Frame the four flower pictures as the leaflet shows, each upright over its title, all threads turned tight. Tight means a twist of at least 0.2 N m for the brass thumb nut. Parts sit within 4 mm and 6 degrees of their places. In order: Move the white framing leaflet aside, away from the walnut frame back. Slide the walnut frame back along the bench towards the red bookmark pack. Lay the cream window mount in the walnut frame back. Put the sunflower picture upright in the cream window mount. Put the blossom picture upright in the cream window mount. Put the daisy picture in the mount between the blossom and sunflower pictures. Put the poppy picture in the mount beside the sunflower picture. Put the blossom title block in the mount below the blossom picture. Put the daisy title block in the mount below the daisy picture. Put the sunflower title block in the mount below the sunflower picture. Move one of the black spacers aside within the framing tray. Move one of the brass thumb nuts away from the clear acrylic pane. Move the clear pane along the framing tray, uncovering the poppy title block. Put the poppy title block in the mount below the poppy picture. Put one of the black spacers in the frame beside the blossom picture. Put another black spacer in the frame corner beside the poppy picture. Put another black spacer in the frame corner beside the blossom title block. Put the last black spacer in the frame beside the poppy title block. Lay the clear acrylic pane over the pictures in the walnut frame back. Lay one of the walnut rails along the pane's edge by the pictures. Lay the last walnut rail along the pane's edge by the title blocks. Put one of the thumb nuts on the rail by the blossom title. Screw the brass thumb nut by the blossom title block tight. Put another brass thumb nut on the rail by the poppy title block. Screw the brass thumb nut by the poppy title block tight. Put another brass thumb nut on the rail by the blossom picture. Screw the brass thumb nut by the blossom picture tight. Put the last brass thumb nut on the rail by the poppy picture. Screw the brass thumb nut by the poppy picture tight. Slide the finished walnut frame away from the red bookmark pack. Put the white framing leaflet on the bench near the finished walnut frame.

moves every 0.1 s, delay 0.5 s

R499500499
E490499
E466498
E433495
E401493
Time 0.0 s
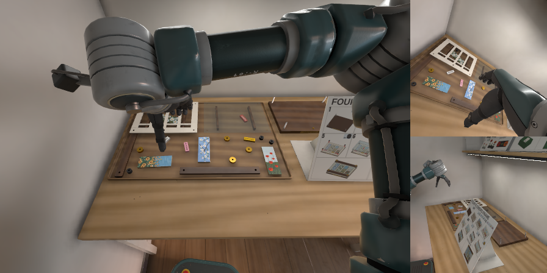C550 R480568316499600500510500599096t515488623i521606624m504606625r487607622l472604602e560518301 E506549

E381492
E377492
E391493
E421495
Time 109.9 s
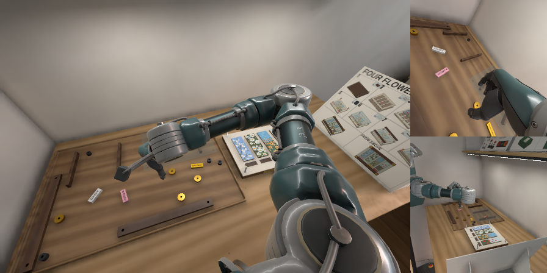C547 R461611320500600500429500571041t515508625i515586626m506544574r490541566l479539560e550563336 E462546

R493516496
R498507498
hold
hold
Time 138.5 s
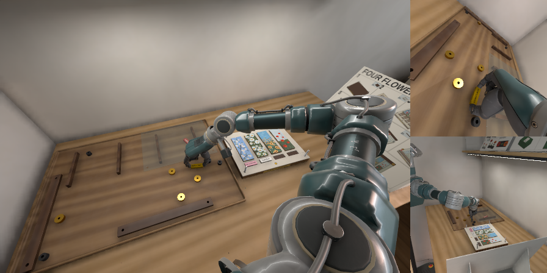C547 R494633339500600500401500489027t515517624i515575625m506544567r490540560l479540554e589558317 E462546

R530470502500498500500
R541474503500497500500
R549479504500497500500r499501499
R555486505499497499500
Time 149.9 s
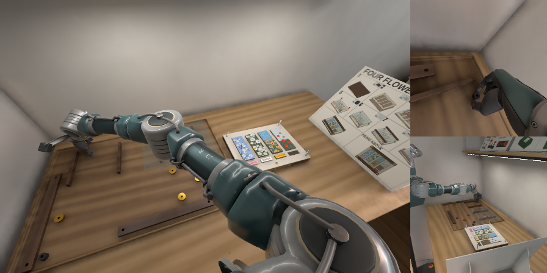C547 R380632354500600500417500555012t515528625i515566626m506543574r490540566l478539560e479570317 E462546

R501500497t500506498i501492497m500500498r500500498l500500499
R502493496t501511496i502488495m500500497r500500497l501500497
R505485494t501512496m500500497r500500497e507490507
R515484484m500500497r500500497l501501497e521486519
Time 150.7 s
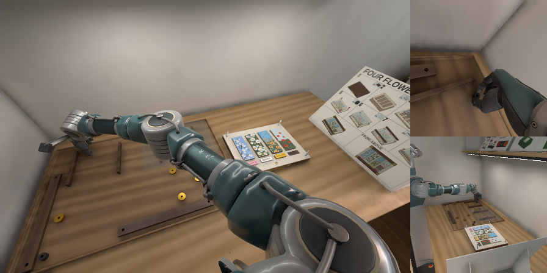C547 R380632354500600500417500555004t515533625i516560626m506543573r490541565l478539559e479569317 E462546

R542499452t502511497m500500497r500501497l500501498e530495514
R541501452e528498511
R541502452m500500497r500501498l500501498
R539504455
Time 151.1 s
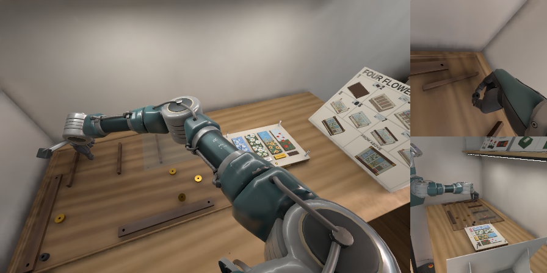C547 R389628344500600501417499555003t515534624i516560625m506544569r490540561l479540555e492565327 E462546

R535506459
R525510470m500501498r500501499l500501499e508507501
R512514485e503506500
R503514495t501506498i501495498m500501500
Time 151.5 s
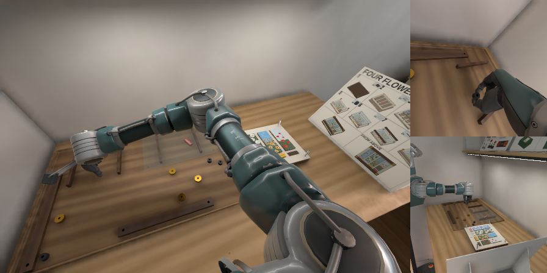C547 R406627324499600501417499555003t515534624i516560625m507544566r490541558l478541553e506563334 E462546

Rt499500500i500499500m500499501r500499501l500499501
Rt500499500i500501500m500499501
Rt500498500i500502500
Ri500502500
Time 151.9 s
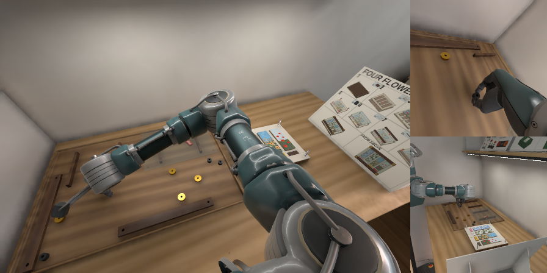C547 R420629308499600501417499555004t515533624i516560625m507544563r490542557l478541551e512566335 E462546

Rt500497500i499503500
Rt500495500i499506500m500501503r500500502l501500501
Rt500494500i499507500m500500504r500501504l500500503
Rt500495500m500498505r500499505l500499503
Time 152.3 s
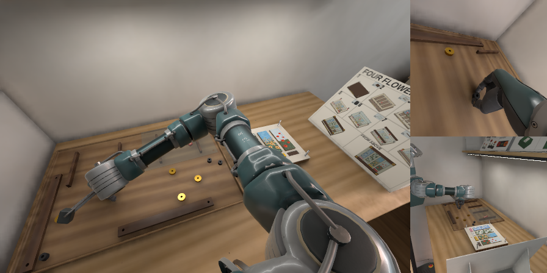C547 R421633307500600500417499555005t515532624i516561625m507544563r490541557l478541551e512568335 E462546

Ri499504500m500499506r500499503l501497504
R500497499t500499500i500501500m499500507r500499505l501498505
R500490499t500504500i500499500m499501504
R500484499t501509499i501493499m500501500r500500501l500501501
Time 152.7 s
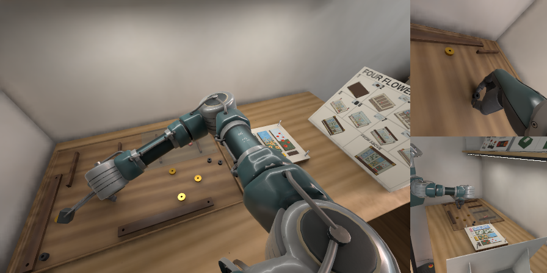C547 R421633307500600500417500555009t515530624i515564625m507544564r490541558l478541552e512568335 E462546

R500481498t501512498i501489498m500500497r500500497l501501497
R499485498t500498501i500502501m500500501r500500501l500500501
Ri499504501l500500502
R500498499t499493501i499504501l500500502
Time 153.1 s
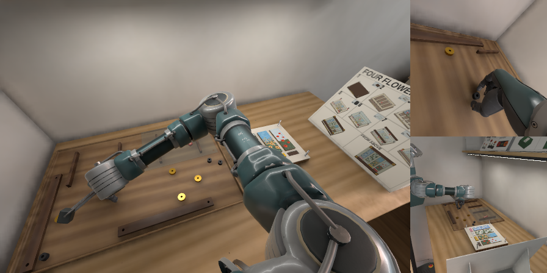C547 R421633307500600500417500555016t515525624i515569625m507543572r490540563l479538557e512568335 E462546

hold
hold
R502491500500499500500
R507481502500497500500t500497500i500503500
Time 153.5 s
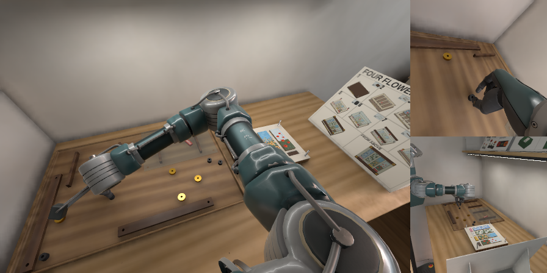C547 R421626307500600500417500555004t516534623i516563624m506543572r490540564l479539557e513564336 E462546

R517474507500495500500t500492500i500508500e525481507
R529473513500492500500e539480507
R541477519500488499500e558481507
R550482523499485499500
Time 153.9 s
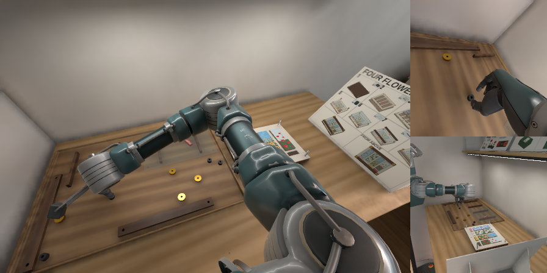C547 R421625307500600500417500555013t515527624i515567625m506543574r490540566l479539559e513564336 E462546

R556491526499483500500
R557498527500482500500
R555508527500483500500
R550516524500485500500e559502479
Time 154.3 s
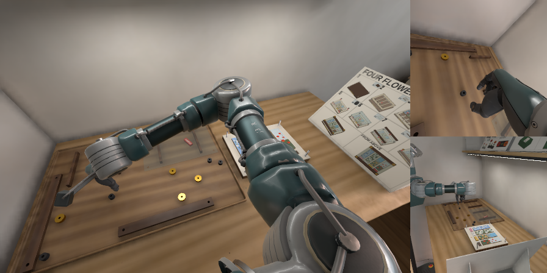C547 R428616311500600500413499549022t515521624i515573625m506543574r490540566l479539559e523558338 E462546

R540522519500488500500e542503482
R529525513500491500500
R517523508500494499500
R508519503
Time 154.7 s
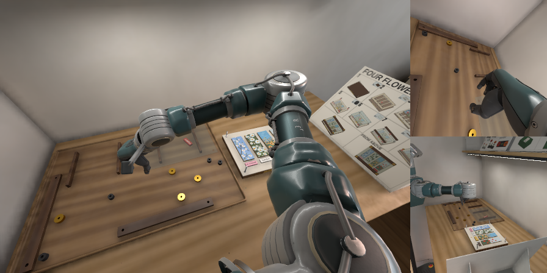C547 R448611320500600500404500530025t515519624i515575625m506543574r490540566l479539559e554554336 E462546

R502511500500499500500
R500504499
hold
hold
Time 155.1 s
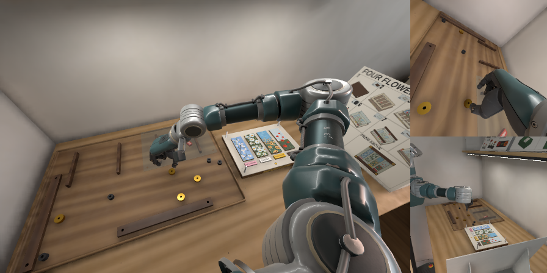C547 R468620331499600500400499508025t515519624i515575625m506543574r490540566l479539559e573556328 E462546

R500499498
hold
hold
R499499498
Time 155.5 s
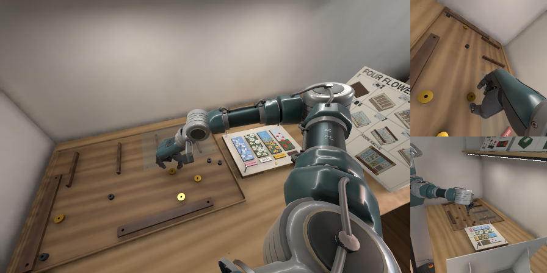C547 R471625332500600500400500506025t515519624i515575625m506543574r490540566l479539559e574557328 E462546

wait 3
R499507499
R498514499
R499516499
R499514499t500503500i500498500
R500510499t500505500i500496500
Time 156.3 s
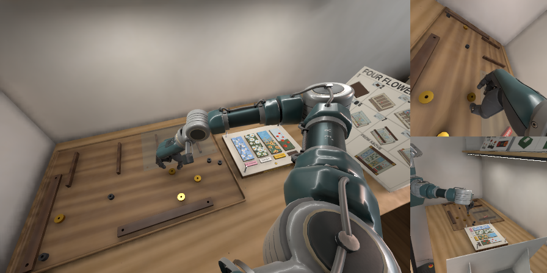C547 R471625332500600500400500506025t515519624i515575625m506543574r490540566l479539559e574557328 E462546

R500506499t500505500i500496500
Rt500504500i500496500
Rt500504500i500496500
Rt500504500i500495500
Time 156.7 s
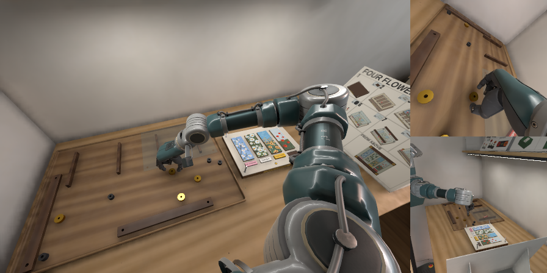C547 R470630332500600500400500506025t515519624i515575625m506543574r490540566l479539559e573559328 E462546

Rt500504500i500495500
Rt500504500i500495500
Rt500504500i500494500
Rt500504500i500494500
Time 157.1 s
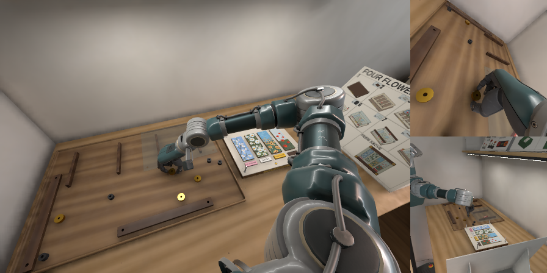C547 R470633332500600500400500506018t515524624i515571625m506543574r490540566l479539559e572560329 E462546

Rt500501500i500497499
Rt501505499i501493498m500500499r500500499l500500499
Rt501509497i502489497m500500497r500500497l500500497
Rt501512496i502488496l501500497
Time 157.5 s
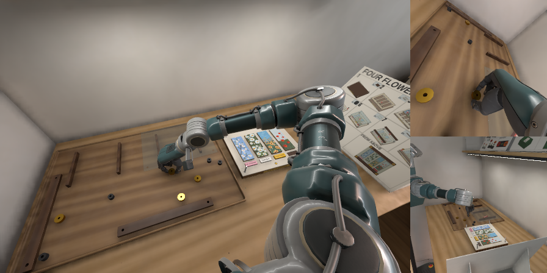C547 R470633332499600500400499506012t515528624i515568626m506543574r490540566l479539559e572560329 E462546

Rm500500497r500500497
Rt501512497i502487497m500500497r500500497l501501498
Rm500500497l500500498
R500495498i501488497m500500497r500500497l500500498
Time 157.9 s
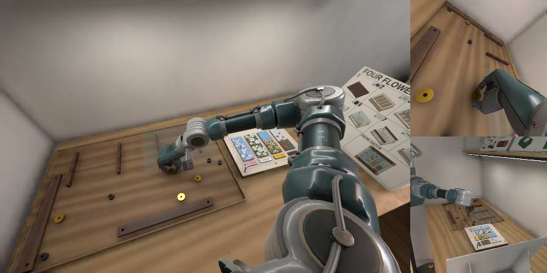C547 R470633332499600500400499506010t515530625i515566626m506543574r490540566l479539559e572560329 E462546

R499486496m500500497l500500498
R494483488m500500497r500500497l500501498
R488491474
R487503472m500501497r499501498l500501498e487502506
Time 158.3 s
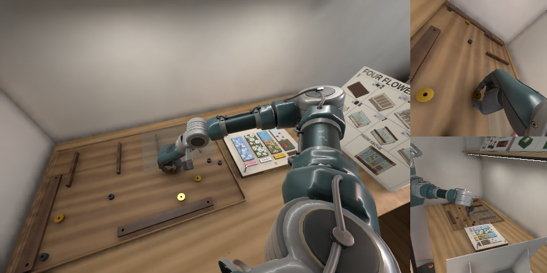C547 R470633332500600500400500506008t515531624i515565625m506544570r491540563l479539556e572560329 E462546

R492513483e490502505
R498514494t501506499i501494499m500500499l500500499e495503502
Rt500499500i500499500m500499502r501499501l500499501e499503500
Ri500501500
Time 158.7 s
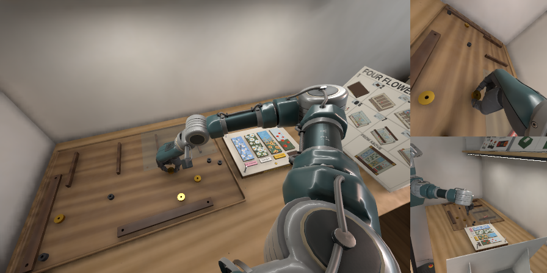C547 R469629330500600500400500506008t515530624i515564626m506544566r491540559l479540553e572559329 E462546

R500500499t500499500i500502500
Rt500499500i500502500
Rt500498500i500503500
Rt500494500i500506500m500500502r499500503l500500503
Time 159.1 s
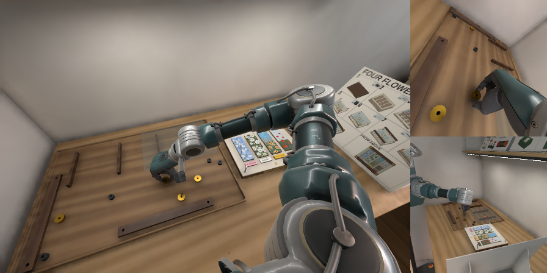C547 R466633323500600500400500506009t515530624i515565626m506544563r490541557l478541551e568560331 E462546

Rt500495500i500506500m500500505
Ri500505499m500500506
Rm500500506r500500502l500500502
R500496499i500499500r500500502
R500489499m500500502r500500502l500500502
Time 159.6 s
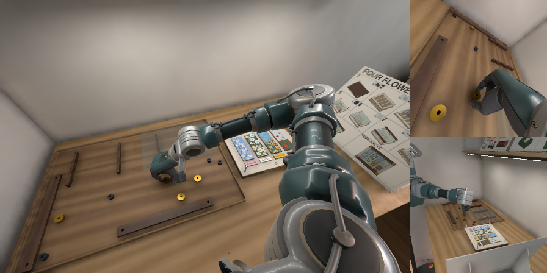C547 R466633323500600500400500506013t515527625i515567626m506543565r491540558l478540552e568560331 E462546

R500484499i500497501m500500501r500500502
R499482498i500498500r500500502l501500502
R499485498r500500502
hold
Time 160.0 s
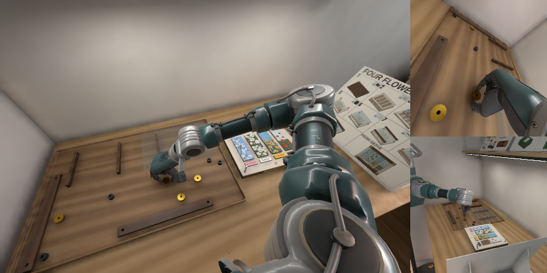C547 R466633323500600500400500506020t515523625i515573625m506543571r490540561l478540555e568560331 E462546

Rr500501501l500499501
hold
hold
hold
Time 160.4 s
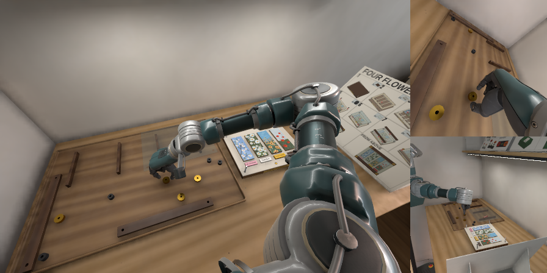C547 R466627323500600500400500506019t515522625i515571626m507543574r490540564l478540558e569558330 E462546

hold
R500500499
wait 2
R502491500500499499500
R505483503500497498500
R512477509500492497500
R520476515501487495500
R529477521501482493500
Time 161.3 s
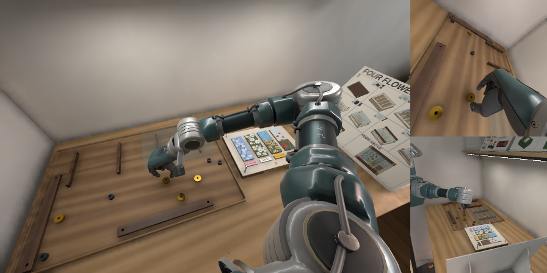C547 R466625323500600500400500506019t515522625i515571625m507543574r490540566l478539560e569558330 E462546

R536481526501477491500
R541487529502474490500
R544492531503472490500
R546497532505471490500e505497496
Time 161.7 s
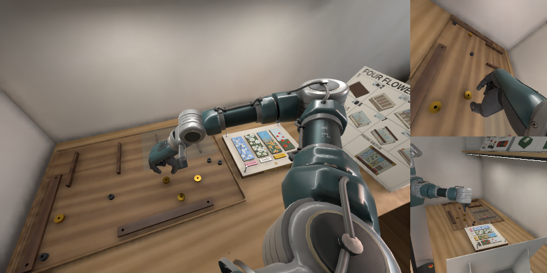C547 R469619325503600500400503500019t515522625i515571625m507543574r490540566l478539560e572555329 E462546

R546499532506471490500e504495497
R544500529507473490500
R540501526506476492500
R533501522506480494500
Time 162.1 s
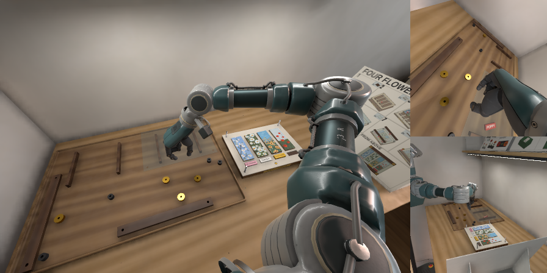C547 R484611336513599505406514469019t515522625i515571625m507543574r490540566l478539560e578553326 E462546

R526500516505485495500
R515500509503491496500
hold
R500500499501500499500
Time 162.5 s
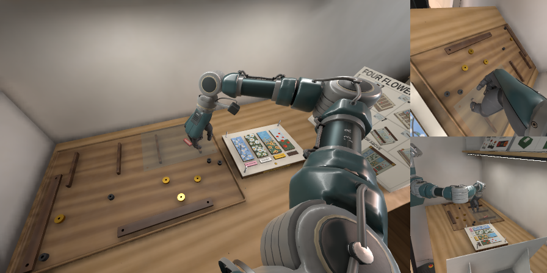C547 R501611349521596518425527439019t515522625i515571625m507543574r490540566l478539560e580552324 E462546

hold
hold
hold
R499499499t500497500i500505501m499500504r500500501
